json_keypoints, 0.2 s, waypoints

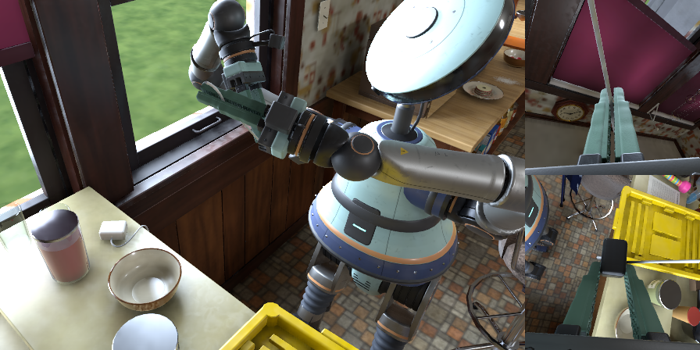R 329 -152 338, 19 59 -79, 92 17 34, 29. L 490 -127 493, 33 -92 21, 78 14 -61, 3. Camera 877 298 792, -61 -50 -61, -65 76 3
{"right": {"points": [306.2, -222.2, 432.7, 306.0, -155.6, 329.9, 351.3, -147.5, 346.8]}, "left": {"points": [450.0, -16.1, 467.7, 498.7, -124.9, 485.8, 480.5, -128.1, 500.1]}}

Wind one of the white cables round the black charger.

{"right": {"points": [314.0, -225.8, 425.1, 328.0, -157.2, 327.1, 346.6, -154.3, 333.8]}, "left": {"points": [420.9, -25.6, 488.2, 466.1, -135.7, 508.2, 442.7, -140.2, 519.0]}}
